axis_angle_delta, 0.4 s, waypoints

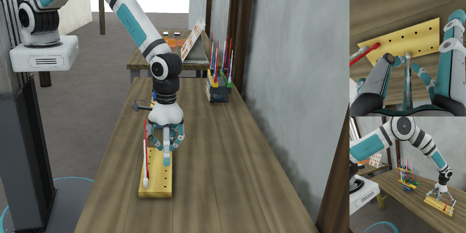R 481 -466 89, 0 0 -100, 98 18 0, 18, tips 0 -17 146, 108 -35 134, 10 13 147, -10 14 147, -112 -36 130. Base. Camera 361 -1269 561, 16 89 -42, 98 -17 2

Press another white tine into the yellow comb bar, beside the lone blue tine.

position: 0.0 0.0 -0.6; gripper: 0.0; thumb: 0.0 0.9 0.0; index: 0.5 -0.2 -0.5; middle: -0.6 -0.7 0.0; ring: 0.6 -0.8 0.0; little: 0.1 0.0 0.1
